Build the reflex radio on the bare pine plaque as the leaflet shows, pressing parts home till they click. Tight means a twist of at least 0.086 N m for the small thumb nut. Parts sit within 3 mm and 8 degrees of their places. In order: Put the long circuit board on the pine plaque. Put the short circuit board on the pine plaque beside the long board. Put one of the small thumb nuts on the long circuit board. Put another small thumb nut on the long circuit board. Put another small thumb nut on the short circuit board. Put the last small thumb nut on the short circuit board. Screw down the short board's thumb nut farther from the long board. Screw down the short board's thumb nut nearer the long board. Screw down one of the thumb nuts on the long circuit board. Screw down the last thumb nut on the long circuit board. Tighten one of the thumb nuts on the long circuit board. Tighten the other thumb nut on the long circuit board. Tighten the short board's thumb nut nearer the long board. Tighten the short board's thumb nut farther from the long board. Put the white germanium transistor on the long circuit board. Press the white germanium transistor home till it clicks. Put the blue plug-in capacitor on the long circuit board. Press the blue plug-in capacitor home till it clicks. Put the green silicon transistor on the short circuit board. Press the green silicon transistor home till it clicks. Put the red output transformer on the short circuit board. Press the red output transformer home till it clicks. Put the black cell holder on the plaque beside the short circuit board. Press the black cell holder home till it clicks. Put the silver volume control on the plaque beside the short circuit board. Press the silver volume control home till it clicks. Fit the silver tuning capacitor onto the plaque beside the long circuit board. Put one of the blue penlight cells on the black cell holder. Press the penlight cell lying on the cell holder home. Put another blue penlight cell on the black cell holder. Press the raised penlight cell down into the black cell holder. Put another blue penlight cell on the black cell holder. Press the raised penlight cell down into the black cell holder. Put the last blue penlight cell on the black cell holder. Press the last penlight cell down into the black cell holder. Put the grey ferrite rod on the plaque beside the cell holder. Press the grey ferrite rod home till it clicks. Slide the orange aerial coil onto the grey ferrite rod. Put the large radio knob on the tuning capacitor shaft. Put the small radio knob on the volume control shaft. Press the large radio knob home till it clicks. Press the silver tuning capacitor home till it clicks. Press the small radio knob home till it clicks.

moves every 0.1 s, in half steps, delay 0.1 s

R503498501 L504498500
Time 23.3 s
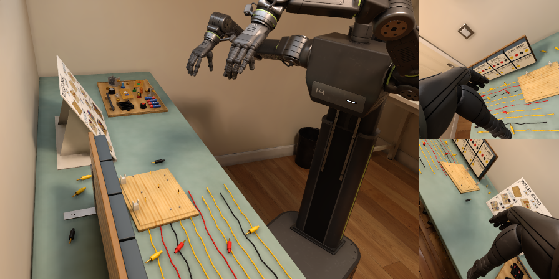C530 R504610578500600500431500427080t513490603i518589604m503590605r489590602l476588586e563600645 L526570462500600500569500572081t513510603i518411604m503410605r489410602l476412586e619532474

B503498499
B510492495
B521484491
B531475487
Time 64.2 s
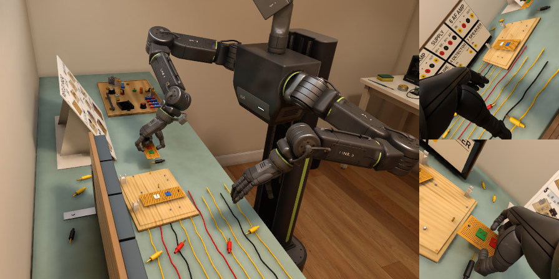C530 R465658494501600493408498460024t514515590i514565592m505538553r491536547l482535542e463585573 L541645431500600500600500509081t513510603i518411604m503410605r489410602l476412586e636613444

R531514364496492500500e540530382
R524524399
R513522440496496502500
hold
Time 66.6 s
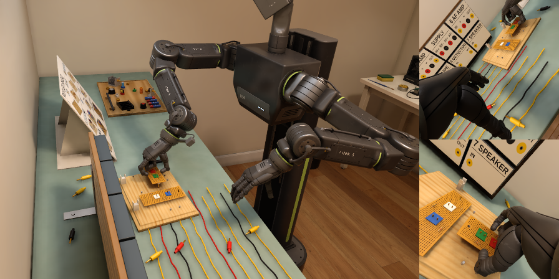C530 R470664475500599490411496455025t514514591i514565592m505538553r491536547l482535542e468592557 L541645431500600500600500509081t513510603i518411604m503410605r489410602l476412586e637612444

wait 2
R503500501503500501500
R503502501
R503504501
R502508504
R502510504
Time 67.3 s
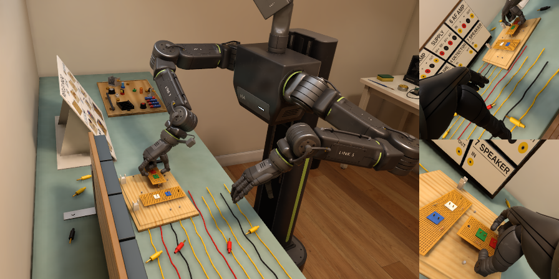C530 R470664475500600491411496455025t514514591i514565592m505538553r491536547l482535542e469592556 L541645431500600500600500509081t513510603i518411604m503410605r489410602l476412586e637612444

R502510504
R501508502
hold
hold
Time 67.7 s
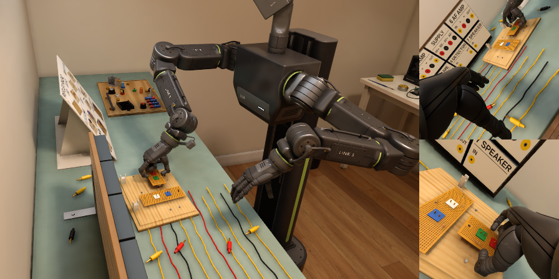C530 R471666475500600491411496455025t514514591i514565592m505538553r491536547l482535542e469593556 L541645431500600500600500509081t513510603i518411604m503410605r489410602l476412586e637612444

hold
hold
R502502504
R502508504
R502512504t500506499i501493497
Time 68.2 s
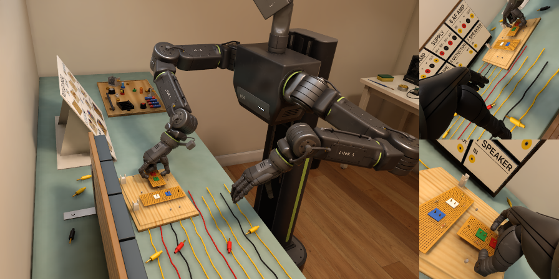C530 R471667475500600491411496455025t514514591i514565592m505538553r491536547l482535542e469594556 L541645431500600500600500509081t513510603i518411604m503410605r489410602l476412586e637612444

R501514502
hold
hold
hold
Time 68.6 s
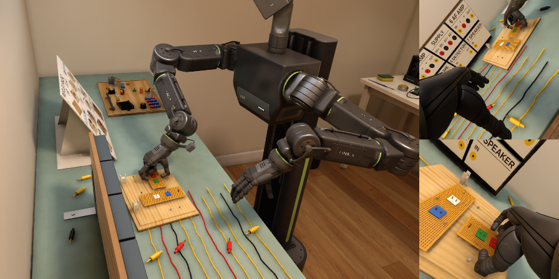C530 R471669475500600491411496455025t514514591i514565591m505538553r491536547l482535542e469595555 L541645431500600500600500509081t513510603i518411604m503410605r489410602l476412586e637612444

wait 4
R504500503
hold
hold
hold
Rt499503499i500496499
Rt500499500i500499500
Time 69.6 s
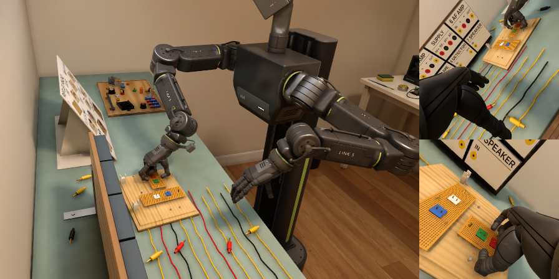C530 R471669475500600491411496455025t514514591i514566591m505538553r491536547l482535542e469595555 L541645431500600500600500509081t513510603i518411604m503410605r489410602l476412586e637612444

Ri500501500
Rt499498500i500502500
Rt500497500i500502500
Rt500495501i500503501m500500501r500499501l500500501
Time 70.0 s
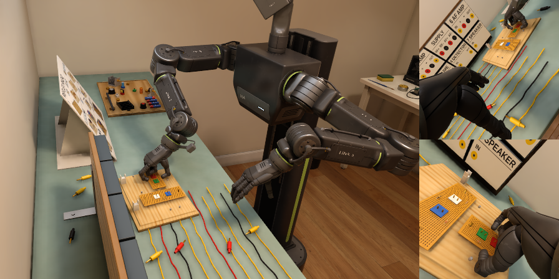C530 R471669475500600491411496455026t513513591i513567591m505538553r491536547l482535542e469596555 L541645431500600500600500509081t513510603i518411604m503410605r489410602l476412586e637613444

Rt500496501m500499505
Ri499502501m500498506r500498505l500499503
Rt499499500i499501500m500499506r500499504l501498505
Rm500500505
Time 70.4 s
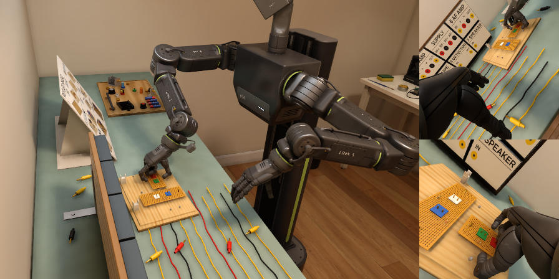C530 R471669475500600491411496455031t513509591i513570592m505536559r491534551l482534545e469596555 L541645431500600500600500509081t513510603i518411604m503410605r489410602l476412586e637612444

R501478502r500501503l500500503e502480499
R501442502r500501503l500500501
R501410502m500500501l500500501
R501394502r500500502l500500501
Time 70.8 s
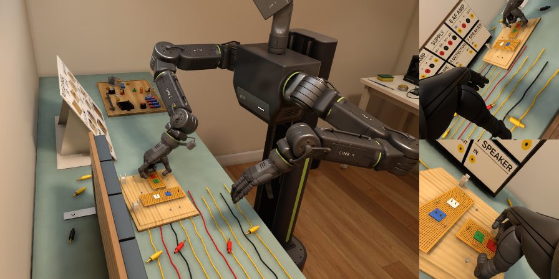C530 R471665475500600491411496455032t513509591i513570592m505537562r491535553l482533548e469593555 L541645431500600500600500509081t513510603i518411604m503410605r489410602l476412586e637613444

R502408504
R500440504r500499501l500500501
hold
hold
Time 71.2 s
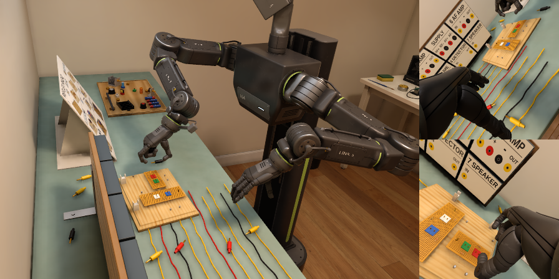C530 R471652475500600491411496455032t513509591i513570592m505537562r491534555l482533549e469585558 L541645431500600500600500509081t513510603i518411604m503410605r489410602l476412586e636613444

R501496502
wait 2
Rt500499501i500501501m500500501
Rt501496506i501505507m500501510
Rt502490511i503512512m499511528
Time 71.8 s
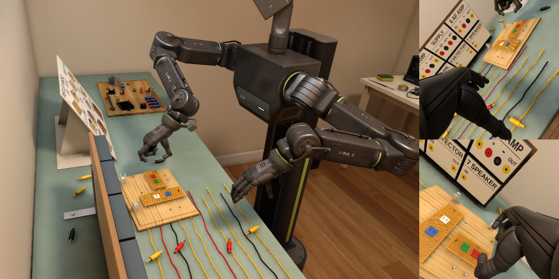C530 R471651475500600491411496455032t513509592i512571593m505536563r491534555l482533550e469585558 L541645431500600500600500509081t513510603i518411604m503410605r489410602l476412586e636613444

Rt502485511i506516511m499537540
Rt500485506i505513505m500549532
Rt500491502i505506501m501542516
Rt498495500m501524503
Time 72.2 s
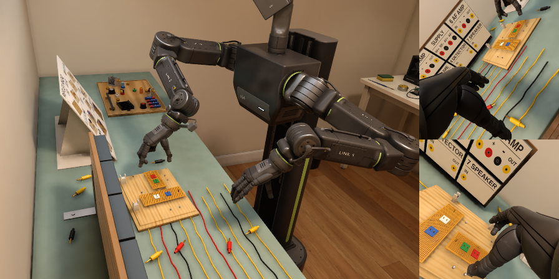C530 R471651475500600491411496455080t514491604i518589604m505581606r491534555l482533550e469585558 L541645431500600500600500509081t513510603i518411604m503410605r489410602l476412586e636613444

Rm501509500
hold
Rm500501499
R498486514t500505501i500492501m500495499e498484510
R493466537500502500500t500511501i500486501m500489499
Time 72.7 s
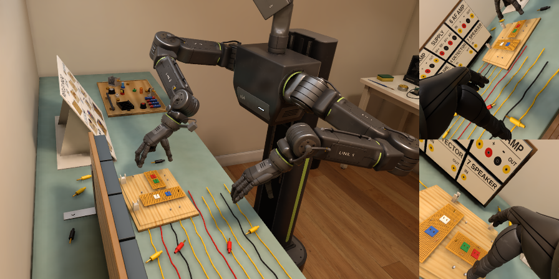C530 R471651475500600491411496455080t513489603i520589604m505589606r491534555l482533550e469585558 L541645431500600500600500509081t513510603i518411604m503410605r489410602l476412586e636613444

R486458576500506500500t500516501i500486500m500488500e486448558
R479468620502512499500t500513500i500489500m500487500e480440590
R473486654502514499500t500512500i500488500m500488500e481436612
R471500672503516496500t500513500i500487500m500488500e485442628
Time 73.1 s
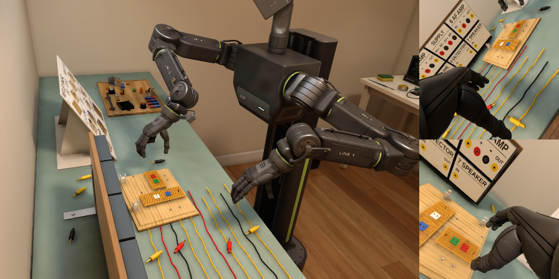C530 R469646484499600491410495457058t513504604i520573605m505577605r491534555l482533550e467578566 L541645431500600500600500509081t513510603i518411604m503410605r489410602l476412586e637613444

R471508681503516496500t500514500i500488500m500488500e487460642
R470508684504518498500i500495500m500489500e491480654
R470510684504518498500t500503500i500496500m500495500e498498664
R470510684505518497500i500499500e508518674
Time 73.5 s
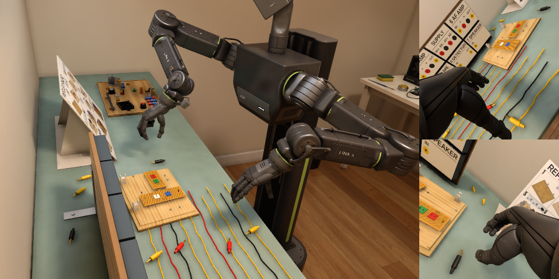C530 R464647510499600492406497465030t513518604i520560605m505562605r491534555l482533550e464571588 L541645431500600500600500509081t513510603i518411604m503410605r489410602l476412586e637613444

R470510684505516497500t500503499i500496499m500499499l501500500
R470510684505516497500t500501500i500499500m500498500
R469510682504516498500t500503500i500498500m500499500
R471512681504516498500t500506499i500497500m500497500r500500498l500500499e590598701
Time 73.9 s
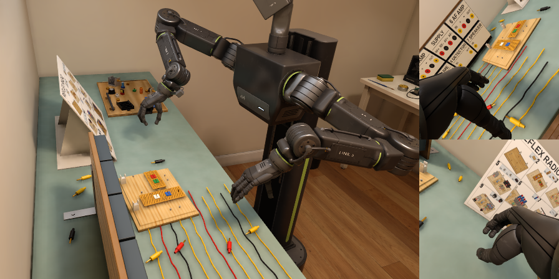C530 R458648539500600493404498474025t513520604i520557605m505559605r491534555l482533550e466575617 L541645431500600500600500509081t513510603i518411604m503410605r489410602l476412586e637613444

R473512680504518498500t500501500i500499500m500500501r500499500l500499500e619628700
R473514680504518498500t500499500i500502500r500500501
R470512684504518500500m500501500r500500501l500500501e665624650
R469512687504518500500e677594620
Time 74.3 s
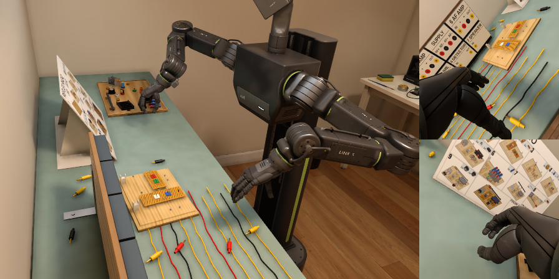C530 R453649566500600494402499482022t513523604i520556605m505558606r492533555l482533549e482592648 L541645431500600500600500509081t513510603i518411604m503410605r489410602l476412586e636613444

R470512689505518502500e676568590
R470510689507518501500
R470510689507518501500
R469510687504518500500e628526529
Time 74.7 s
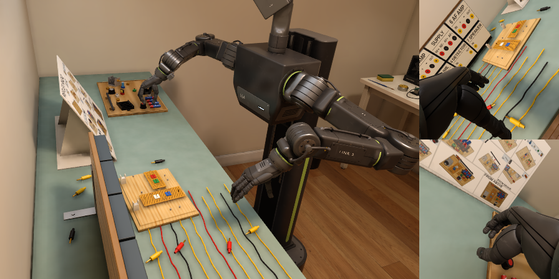C530 R448652598500600496400500492025t513521604i520558605m505559605r492534555l482533550e515607667 L541645431500600500600500509081t513510603i518411604m503410605r489410602l476412586e636612444

R468510685504518500500e610520520
R470510684504516500500e588514510
R470510684504516500500e567510505
R469510682503518501500e548502503
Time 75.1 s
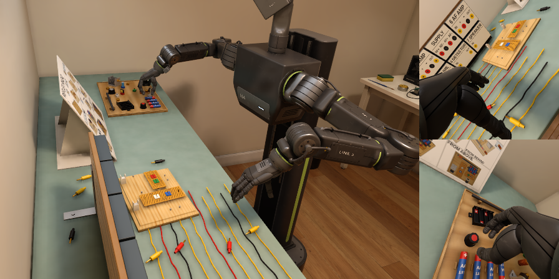C530 R442653627500600497400500501025t513521604i520558605m505559605r492534555l482533550e530609669 L541645431500600500600500509081t513510603i518411604m503410605r489410602l476412586e636613444

R470510680503518501500e530502501
R469510678504518503500e513500500
R474518655505514502500e500500500
R479532624504512500500e493504499
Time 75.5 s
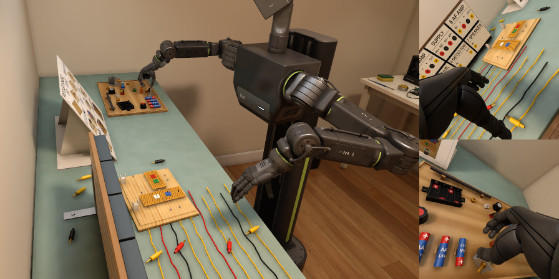C530 R438655651500600498400500509025t513521604i520558605m505559605r492534555l482533550e534609669 L541645431500600500600500509081t513510603i518411604m503410605r489410602l476412586e636612444

R487536582503508501500
R493526544
R495512518
hold
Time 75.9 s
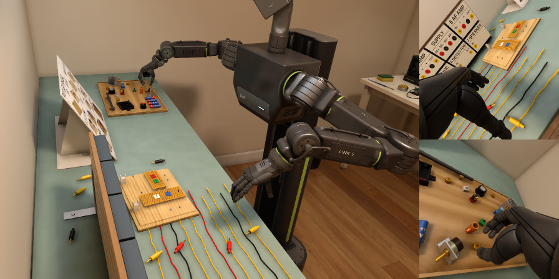C530 R435660668500600499401500514025t513521604i520558605m505559605r492534555l482533550e533610669 L541645431500600500600500509081t513510603i518411604m503410605r489410602l476412586e636612444

hold
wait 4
R501500497
hold
hold
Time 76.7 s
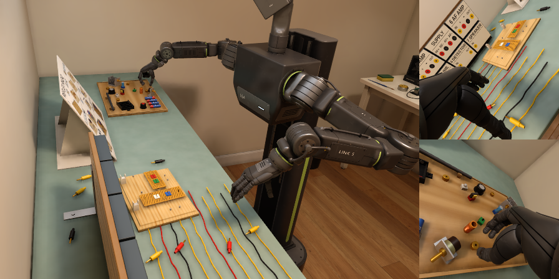C530 R435660668499600500401499515025t513521604i520558605m505559605r492534555l482533550e533610669 L541645431500600500600500509081t513510603i518411604m503410605r489410602l476412586e636612444

R499498498
hold
hold
hold
R502518499
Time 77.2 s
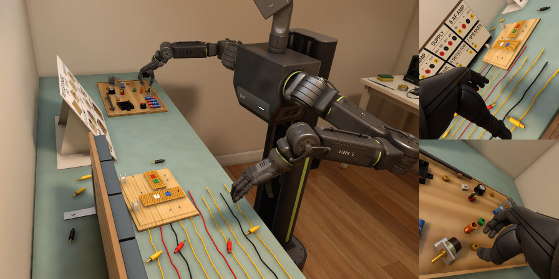C530 R435660668499600500401499515025t513521604i520558605m505559605r492534555l482533550e532610669 L541645431500600500600500509081t513510603i518411604m503410605r489410602l476412586e636612444

R502536499502500499500
R502546499
R500544500
R500530500
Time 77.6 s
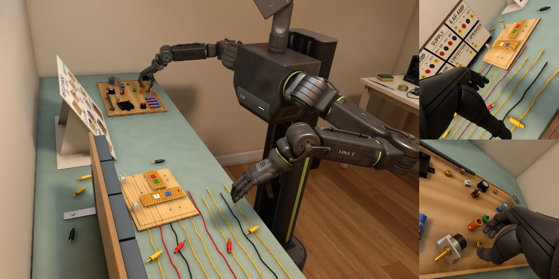C530 R435666668500600500401500515025t513521604i520558605m505559605r492534555l482533550e532611669 L541645431500600500600500509081t513510603i518411604m503410605r489410602l476412586e636612444

hold
hold
R502500499
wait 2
Rt500505500i500496500m500496500
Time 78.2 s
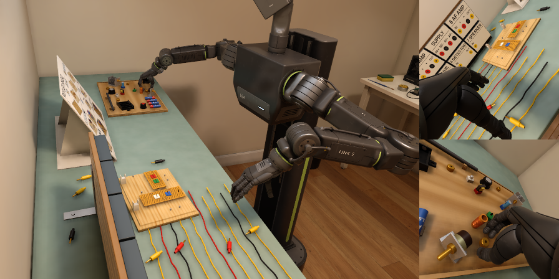C530 R435668668500600500401500515025t513521604i520558605m505559605r492534555l482533550e531611669 L541645431500600500600500509081t513510603i518411604m503410605r489410602l476412586e636612444

hold
Ri500495500m500496500
Rt500504500i500495500m500496500
Rt500503500i500495500m500496500
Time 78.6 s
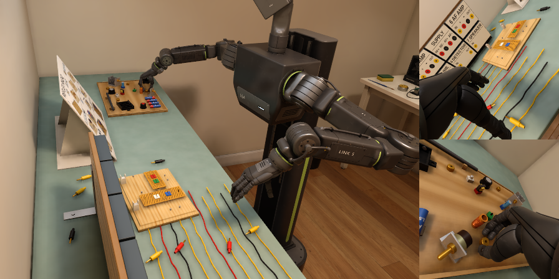C530 R435668668500600500401500515016t513525604i520554605m505555605r492534555l482533550e531611669 L541645431500600500600500509081t513510603i518411604m503410605r489410602l476412586e636612444

Rt500503500i500495500m500496500
Rt500504500i500495500m500495500
Rt500499500i500495500m500501500
Rt500504499i499499499m500499499
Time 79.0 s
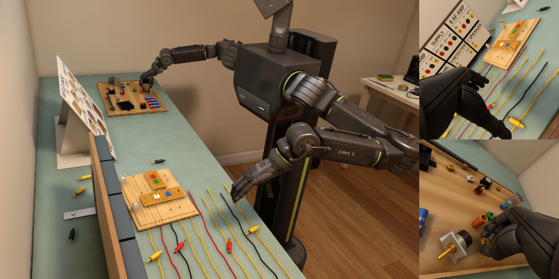C530 R435668668500600500401500515011t513526605i520549606m505551606r492534555l482533550e531611669 L541645431500600500600500509081t513510603i518411604m503410605r489410602l476412586e636612444

Rt501510497i499497498m500496498r500500498l500500499
Rt502515495i499496498m500494497l501500498
Rt501511497i499496499m500495499r500500497
R500496500m500495498l501500498
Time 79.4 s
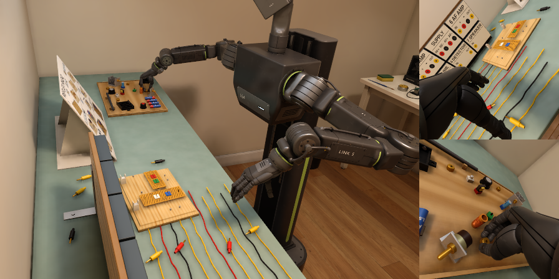C530 R435668668500600500401500515008t513529604i520548605m505551605r492534554l482533549e531611669 L541645431500600500600500509081t513510603i518411604m503410605r489410602l476412586e636612444

R500492500t500509497i499495498m499494498r500500498l501500498
R500478500r500500498
R500456500r500500498l500500498
R502450499
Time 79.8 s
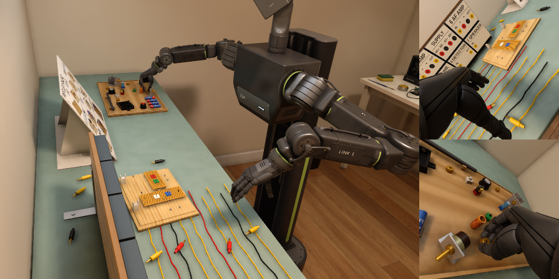C530 R434666668500600500401500515008t513529604i520548605m505551605r492534551l483533547e531610669 L541645431500600500600500509081t513510603i518411604m503410605r489410602l476412586e636612444

R502460499t501510497i499496499r500500498l500500498
Re502506499
Rr500501498l500501498
hold
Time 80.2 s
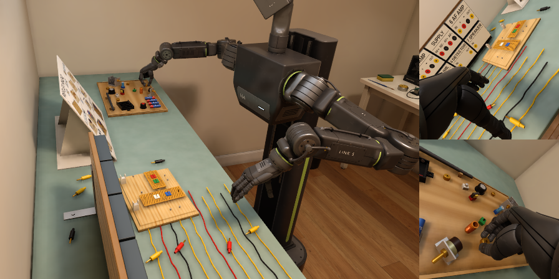C530 R435661668500600500401500515008t513529604i520548605m505551605r492533549l482533545e532609669 L541645431500600500600500509081t513510603i518411604m503410605r489410602l476412586e636612444

Rt501511496i499495498
Rm500494497r500501499l500501499
R504486489500494500500
R510464471500484500500m500493497
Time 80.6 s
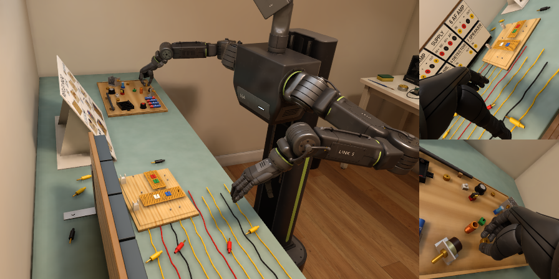C530 R435660668500600500401500514008t513529604i520548605m505551605r492535548l482535543e532610669 L541645431500600500600500509081t513510603i518411604m503410605r489410602l476412586e636612444

R519454435500466500500t500512496r500501499
R529460392499446498500i499495498
R539474356499428498500t501513496i499494498e516498501
R545486338499418498500e504500500
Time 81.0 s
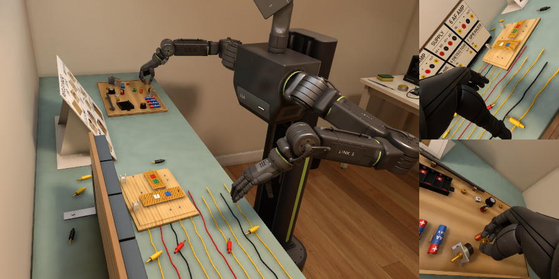C530 R437655657500600501400500496008t512529604i520548605m505551605r492536547l482535543e534609669 L541645431500600500600500509081t513510603i518411604m503410605r489410602l476412586e636612444

R548492329498412501500m500492497e497506499
R549496327497412499500e479502499
R548496325497410499500e464498500
R548496325497410499500e445494498
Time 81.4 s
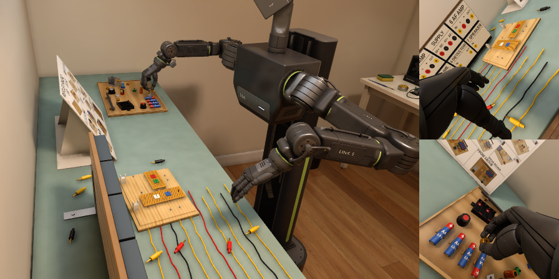C530 R445653627500600501416500447007t513529604i520548605m505551605r492536547l482535543e533609669 L541645431500600500600500509081t513510603i518411604m503410605r489410602l476412586e636612444

R549496324497410499500e425492492
R549496324497412499500e410486489
R549496324497414499500e390476480
R548496325497416499500e373472469
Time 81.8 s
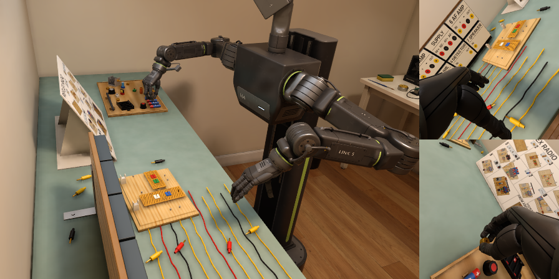C530 R453653600500600501450500414007t513529604i520548605m505551605r492536547l482535543e520607668 L541645431500600500600500509081t513510603i518411604m503410605r489410602l476412586e636612444

R549498324497420499500
R550498326497424499500
R550498326500430500500
R550498326500436500500
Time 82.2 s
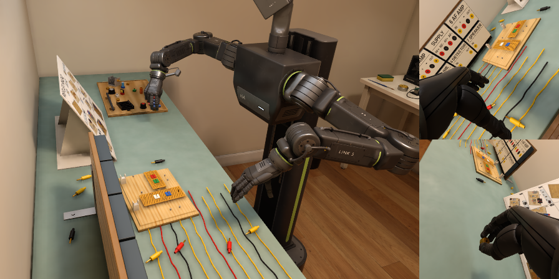C530 R459652576500600500484500401007t513529604i520548605m505551605r492536547l482535543e503603663 L541645431500600500600500509081t513510603i518411604m503410605r489410602l476412586e636612444

R550498326500442500500
R552498325497448499500e360452355
R552498325497454499500
R552498325497458499500
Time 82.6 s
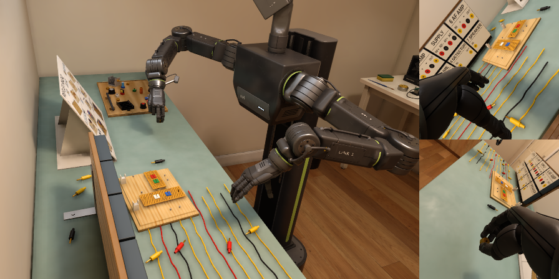C530 R467652549500600501516501401007t513529604i520548605m505551605r492536547l482535543e479595645 L541645431500600500600500509081t513510603i518411604m503410605r489410602l476412586e636612444

R550498326498464501500
R549500324498466501500e428480313
R551500323497470499500e447492310
R551500323497470499500e465500312
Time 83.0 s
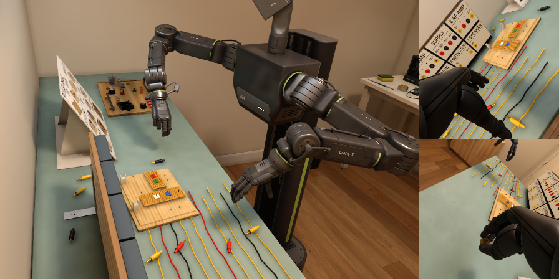C530 R474652522500600501536501407007t513529604i520548605m505551605r492536547l482535543e464590618 L541645431500600500600500509081t513510603i518411604m503410605r489410602l476412586e636613444

R552500325497470499500e484508314
R550498326498470501500
R550498326498472501500
R552498325496472502500
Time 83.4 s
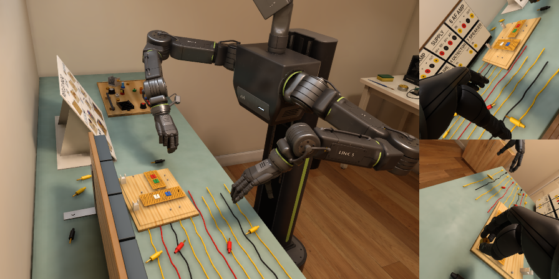C530 R481652495500600501550501414007t513529604i520548605m505551605r492536547l482535543e460590588 L541645431500600500600500509081t513510603i518411604m503410605r489410602l476412586e637613444

R549504333496472500500e551542328
R547512346496474500500
R537528377497480499500
R527548415498486501500
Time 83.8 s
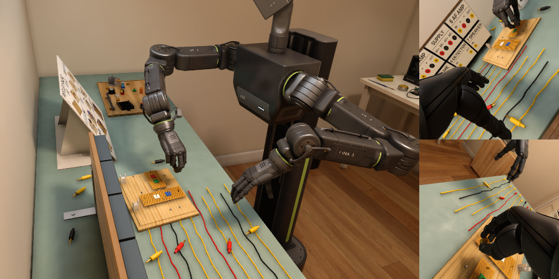C530 R488653469500600501563501422007t513529604i520548605m505551605r492536547l482535543e466596561 L541645431500600500600500509081t513510603i518411604m503410605r489410602l476412586e637612444

R517550454
R507536479
R504518494
hold
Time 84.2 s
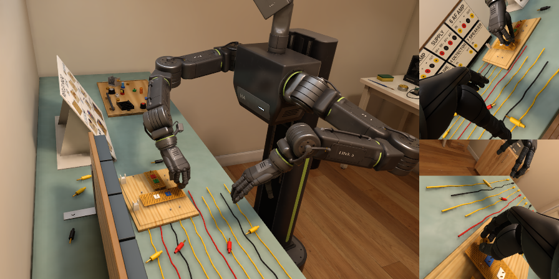C530 R491660460500600501566500425007t513529604i520548605m505551605r492536547l482535543e473604549 L541645431500600500600500509081t513510603i518411604m503410605r489410602l476412586e637612444

hold
hold
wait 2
Rt501513496m500492496
R500498504
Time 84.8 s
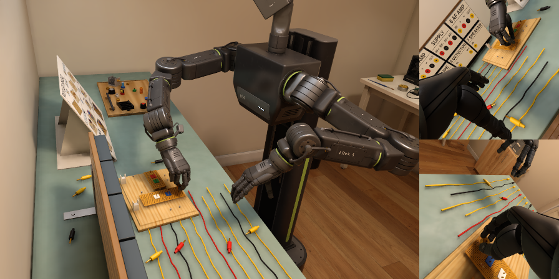C530 R491661460500600500566500425007t513529604i520548605m505551605r492536547l482535543e473604549 L541645431500600500600500509081t513510603i518411604m503410605r489410602l476412586e637612444

hold
hold
R500498504
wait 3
R499504503
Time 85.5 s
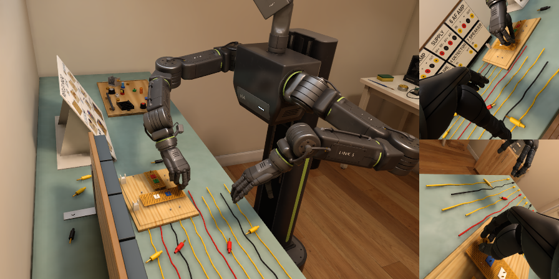C530 R491661461500600500566500425007t512529604i520548605m505550605r492536547l482535543e473604549 L541645431500600500600500509081t513510603i518411604m503410605r489410602l476412586e637612444

R498508501
R499512503
R499512503
R499512503
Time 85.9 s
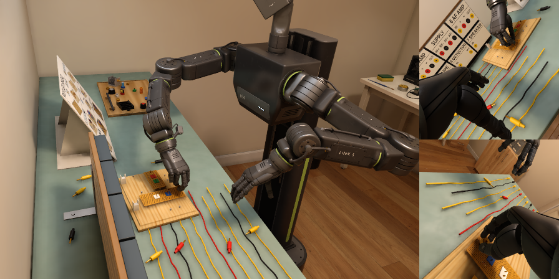C530 R491662461500600500566500425007t512529604i520548605m505550605r492536547l482535543e473605549 L541645431500600500600500509081t513510603i518411604m503410605r489410602l476412586e637612444

R501512502
hold
R502504504
hold
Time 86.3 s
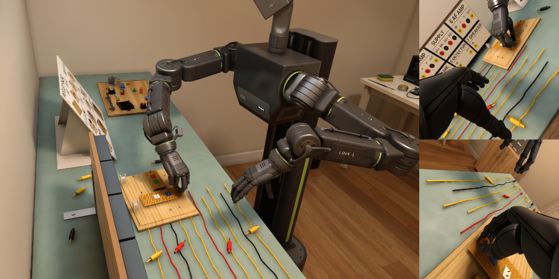C530 R491664460500600500566500425007t513529604i520547605m505550605r492536547l482535543e474606549 L541645431500600500600500509081t513510603i518411604m503410605r489410602l476412586e637612444

hold
R501500502499542503500e487464515
R501500502499582503500
R501500502498606501500e498382501
R502500504497608499500e518380482
